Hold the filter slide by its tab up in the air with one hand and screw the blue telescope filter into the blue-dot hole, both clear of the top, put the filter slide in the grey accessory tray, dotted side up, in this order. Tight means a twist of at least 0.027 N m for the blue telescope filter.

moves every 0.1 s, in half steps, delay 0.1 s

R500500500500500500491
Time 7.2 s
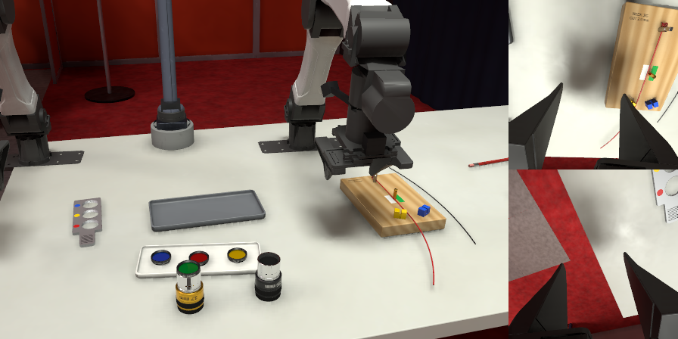C526 R396591418500600503598499518075 L542596440499600501599501516075

R511500507496498501500
R529498518488496502500
R549498536480494501500
R566500553472492500500
R570508565467492496500
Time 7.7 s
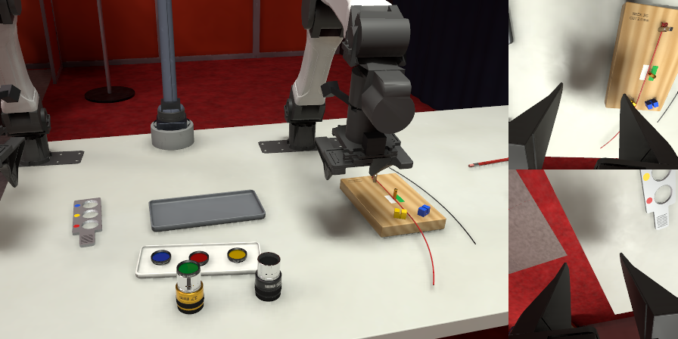C526 R403592422500600494598501521066 L542596440499600501599501516075

R566520570469494494500
R560532572471494492500
R557544577475494491500
R546550572481496493500
R534554558487498494500
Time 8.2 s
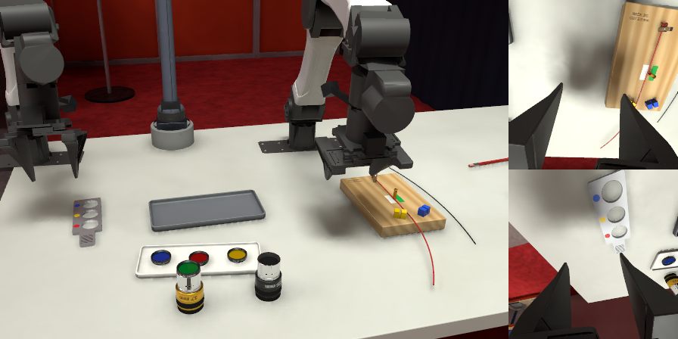C526 R419599440508595470596501527066 L542596440499600500599501516075

R522550539
R516544528498500500500
R510528517
hold
R500508502
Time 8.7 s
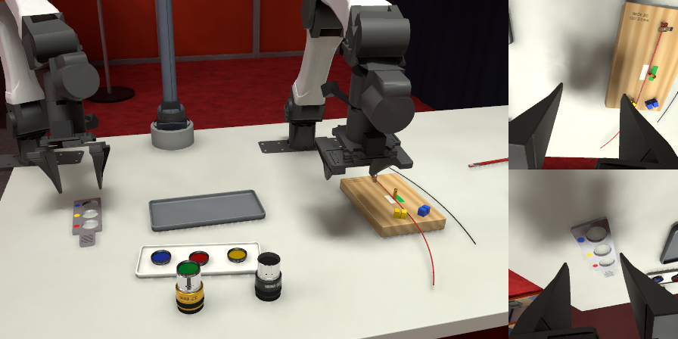C526 R424609447510594467596500528066 L542596440499600501599501516075

hold
hold
R500510502501496504500
R501522504503490508500
R501536506505486509500
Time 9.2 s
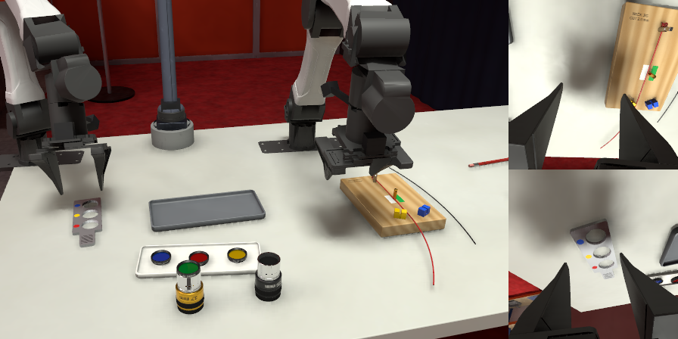C526 R425610448509594468596501530066 L542596440499600501599501516075

R501544508505486509500
R501540506503488506500
R501532504
R500520502
R500514502
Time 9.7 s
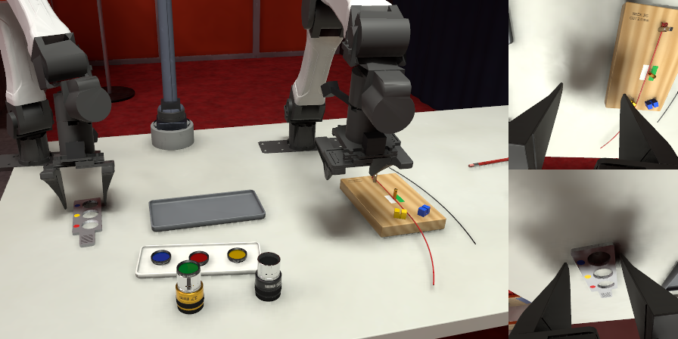C526 R425617449508595471593504538066 L542596440499600500599501516075

R500514502500498502500
hold
R500514502500498502460
R500514502500500500460
R500514502500500500460
R494514503501500504460
R494514503501498506490 L500500500500500500467
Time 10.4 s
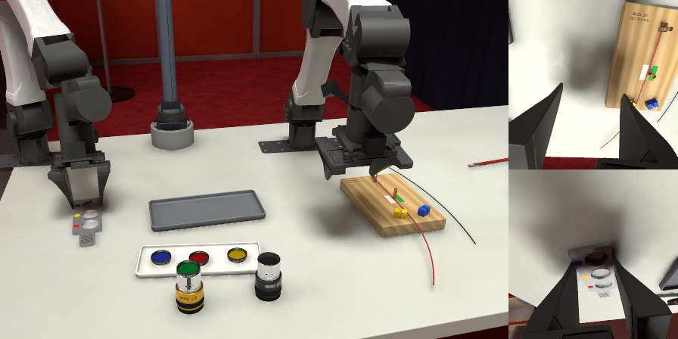C526 R426617449509595471593503538047 L542596440499600500599501516075

R496500503501498504490 L494502499500508502500
R500478500500498502490 L484502498501520506500
R516456500502486502500 L467504494500538512500
R544442500500466500500 L454504492498554516500
R566446499500450498500 L445506494497564521500
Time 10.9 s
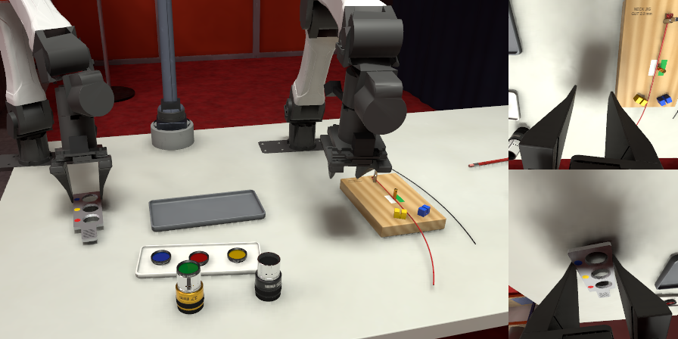C526 R427613450509596474590504544047 L538596440494600500600506498042

R571464504502444498500 L443506494497566521500
R570480511502442500500 L441506494495566521500
R571488514502440500500 L443506494495564521500
R569490515500444498500 L441506494495564521500
R564490513499448496500 L436506493493566521500
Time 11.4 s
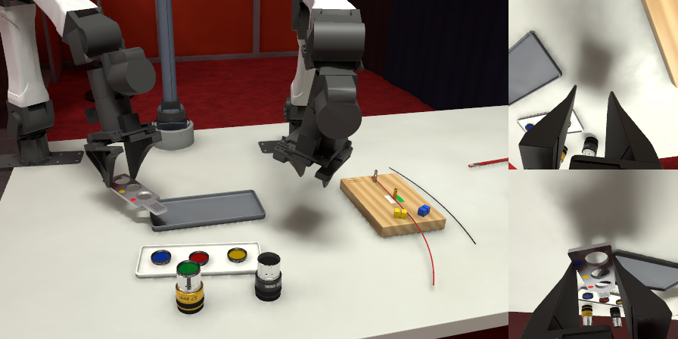C526 R443606452520596482559502580047 L524597438478597503582520446042

R554492513499458496500 L433504495489566522500
R546494508499468496500 L435502497489564524500
R529496504500480498500 L435502499489564524500
R516496502 L436500501487562524500
L430498502485562524500
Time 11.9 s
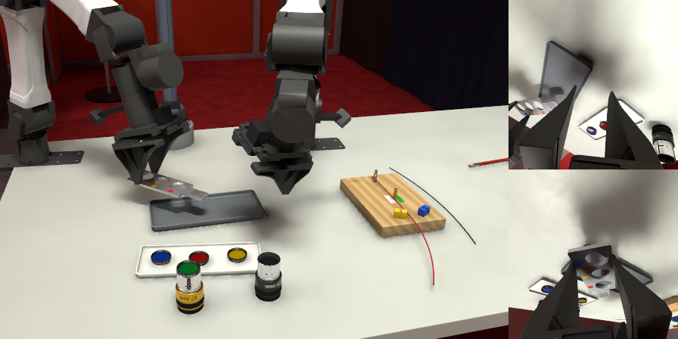C526 R453605454526596488535502594047 L508598437463593510537524410042

L426498504485562526500
L420498507485562526500
L420496507483560527500
L422496509483556527500
L431496512485550526500
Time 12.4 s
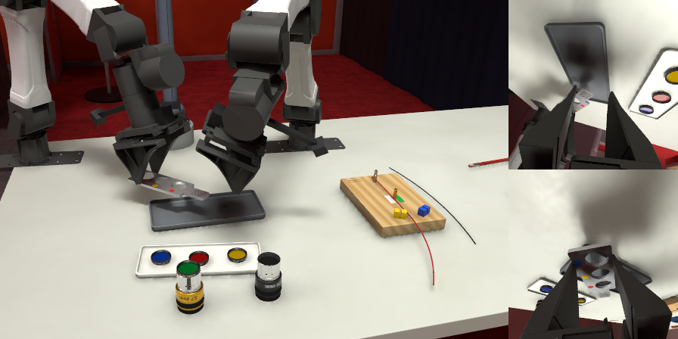C526 R453605454526596488535502594047 L490597437451585519483512402042

L445498512489542522500
L461498509492530515500
L477500507495518509500
hold
L497502505502504502500
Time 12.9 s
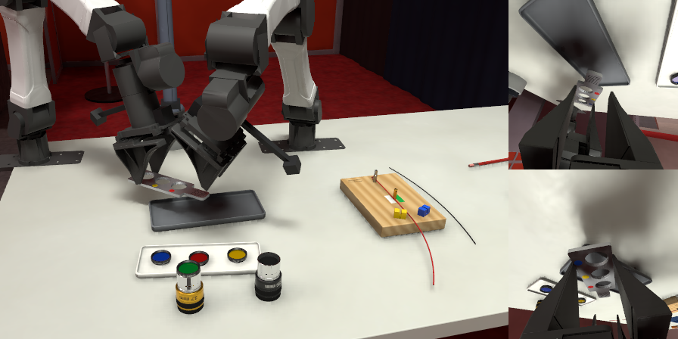C526 R453605454526596488535502594047 L480596439446580526457500410042

hold
hold
L494502503
L491504505499500504500
L483508508495500509500
L474514514491500511500
